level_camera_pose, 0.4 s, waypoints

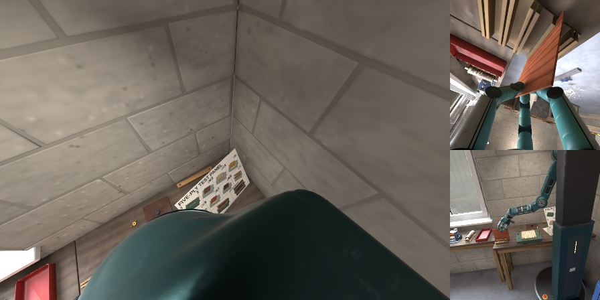R -544 815 -219, -52 76 -38, 55 -4 -83, 0, tips 0 -9 153, 6 3 150, -6 3 151. Base. Camera 968, 0 83 55, 100 0 0
R364704195448576462555496417000t500500500i500500500m500500500 B500500500

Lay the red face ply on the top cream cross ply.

R366691198447576462554496416026t500528482i476485480m526484477
